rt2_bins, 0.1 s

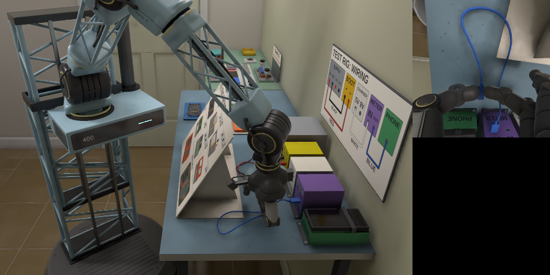R 691 227 41, -7 15 -99, -86 49 13, 6, tips 0 -15 157, 30 97 176, 0 14 161, -30 97 175. Base. Camera 1170 -339 683, -70 53 -49, 60 80 1

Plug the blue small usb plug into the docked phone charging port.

0 136 130 134 128 128 128 255 128 128 128 128 128 128 128 128 128 128 128 128 128 128 128
